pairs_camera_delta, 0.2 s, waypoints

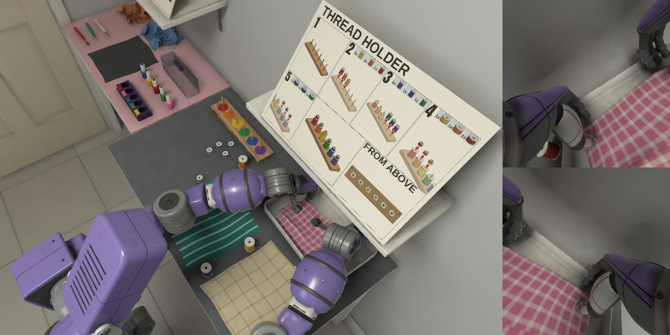R 291 219 1112, 1 55 83, 79 -52 33, 33, tips 15 24 124, 21 72 125, 4 72 125, -13 71 122. L 169 102 1194, 2 54 84, -80 52 -31, 34, tips 15 -23 124, 21 -71 125, 4 -72 125, -13 -71 122. Base. Camera 1081, 0 -56 -83

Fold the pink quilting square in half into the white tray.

R: position x=+0 y=+5 z=+7 rotation rx=+0.3 ry=+0.5 rz=-0.3 grip=-5 thumb thumb_x=+0 thumb_y=+5 thumb_z=-1 index index_x=+0 index_y=-2 index_z=+0 middle middle_x=+0 middle_y=-1 middle_z=+0 ring ring_x=+0 ring_y=+0 ring_z=+0 | L: position x=-2 y=+5 z=+4 rotation rx=+0.0 ry=+0.0 rz=+0.3 grip=-6 thumb thumb_x=+0 thumb_y=-6 thumb_z=-1 index index_x=+0 index_y=+3 index_z=-1 middle middle_x=+0 middle_y=+2 middle_z=-1 ring ring_x=+0 ring_y=-1 ring_z=+0 | base forward=+0 left=-1 turn_left=+0.0
